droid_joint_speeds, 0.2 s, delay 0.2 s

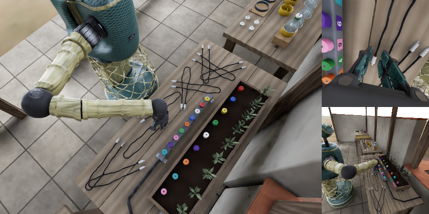R joints 128 56 43 113 -76 -70 -37, 673 -343 50, 0 0 -100, -99 14 0, 26. Torso joints 523. Camera 931 -605 1100, -28 30 -91, 81 59 -5

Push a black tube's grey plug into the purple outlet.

[-0.05, -0.03, -0.03, 0.01, -0.04, 0.08, 0.06, 0.77, 0.000]
